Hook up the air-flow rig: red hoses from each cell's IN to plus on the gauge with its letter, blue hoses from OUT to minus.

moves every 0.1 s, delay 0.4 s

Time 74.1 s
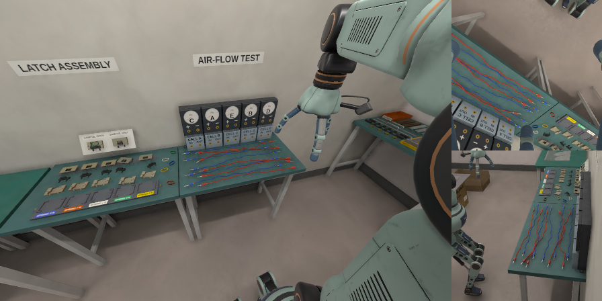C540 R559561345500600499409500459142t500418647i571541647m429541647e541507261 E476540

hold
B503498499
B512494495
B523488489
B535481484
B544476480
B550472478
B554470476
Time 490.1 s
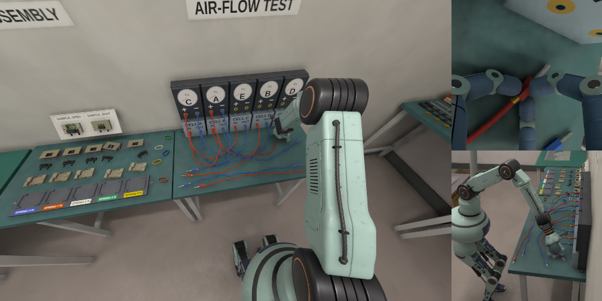C554 R586668412530579554595471490012t500485633i511505633m487509633e558551326 E490554

Ri499499500
hold
R501502500
R501499500
R500494501
R500489501t500503498i500500501m503495497
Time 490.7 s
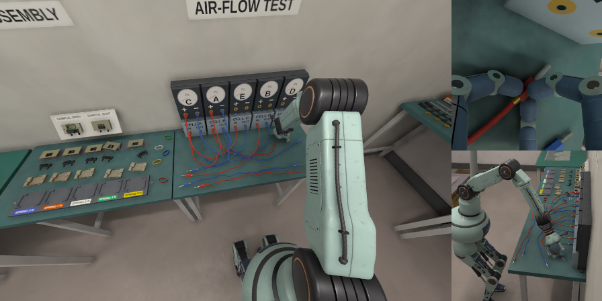C554 R586669412530579553595471490010t500487633i509505630m488509633e558551326 E490554

R500489500i501500502
hold
hold
hold
R497492496500499500500t500505496i498499498m505494495
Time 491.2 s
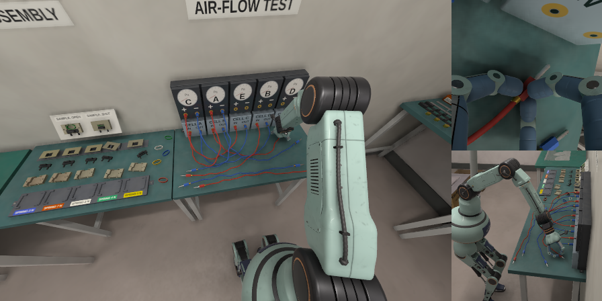C554 R586666412530579553595471490009t500487633i508505631m488509633e558549325 E490554

R494482490500498499500t500506496i496498498m507493495
R490474485500494498500
R487470481500489498500i497498498m507493494
R486469479499485497500
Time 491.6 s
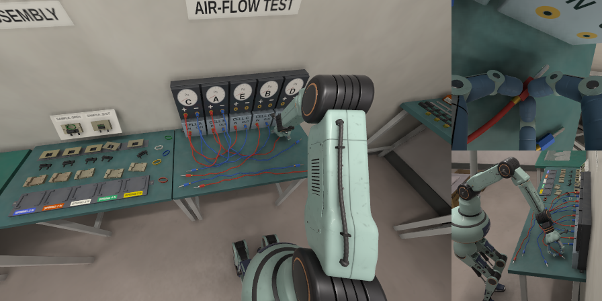C554 R586665412530579554595470490010t500486633i509505632m487509633e558548324 E490554

R485470479499484496500t500507495i498499499
R484472480499483496500m508492493
R483473481499483496500i499499500m507492493
R482474483498483495500m508491492
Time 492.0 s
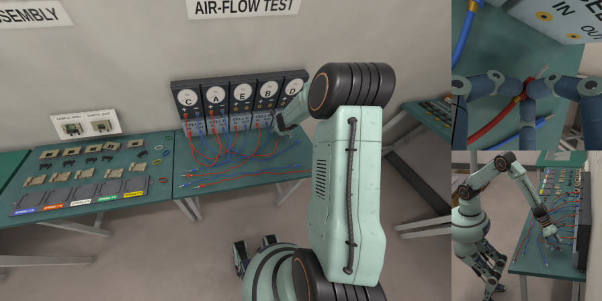C554 R582655407527578556595468499009t500486633i508504631m488509633e557538317 E490554

R478473486498482495500i500500501m507492493
R473474492499483495500
R468476500501483495500m508491493
R464481512503486497500i501500502m507492493
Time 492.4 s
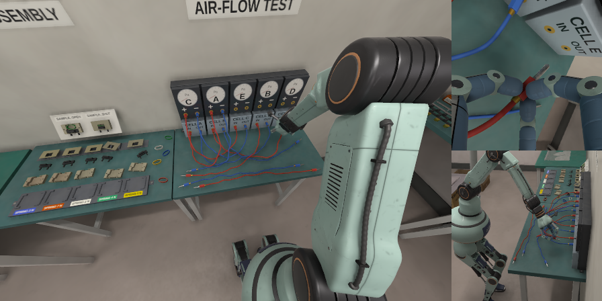C554 R575642398518577561590462522009t500486633i507504630m488509633e555526306 E490554

R463486523504489499500
R472496531503493501500
R482503534503497501500m507491492
R490506529503498501500t500508494i499499501m508491492
